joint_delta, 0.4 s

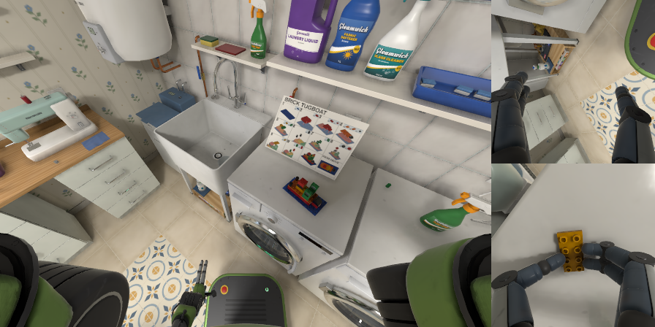R joints 89 51 36 14 -49 158, 111 -945 852, 0 0 -100, -30 95 0, 22, tips 0 -19 128, 12 20 130, -12 20 130. L joints -7 -34 73 -2 -33 8, 202 219 512, 72 0 -69, -69 0 -72, 126, tips 0 75 145, 12 -74 147, -12 -74 147. Torso joints 596. Base. Head 0 52. Camera 106 -2 1595, 62 0 -78, 0 -100 0

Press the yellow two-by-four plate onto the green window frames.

R500494525496481506485t500504500i500497500m500497500 L501500500500500499500
